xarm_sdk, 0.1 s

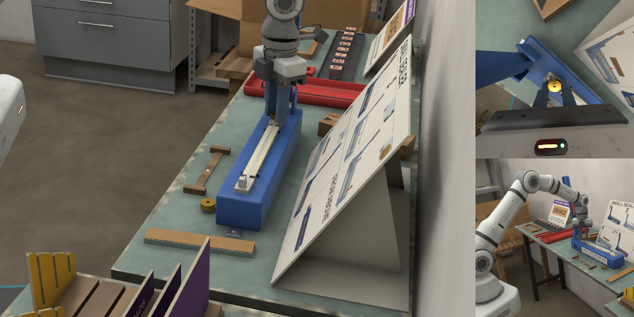R 701 -75 84, 0 0 -100, 46 -89 0, 25. Base. Camera 506 -1198 592, 10 88 -47, 100 -9 4
arm.set_servo_cartesian([700.9, -75.4, 84.4, -179.9, 0.0, 27.6])
arm.set_gripper_position(190)
base.move(0.0, 0.0, 0.0)

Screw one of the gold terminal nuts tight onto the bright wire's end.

arm.set_servo_cartesian([700.2, -75.7, 85.1, -179.7, 0.1, 43.9])
arm.set_gripper_position(306)
base.move(-0.1, 0.0, 0.0)
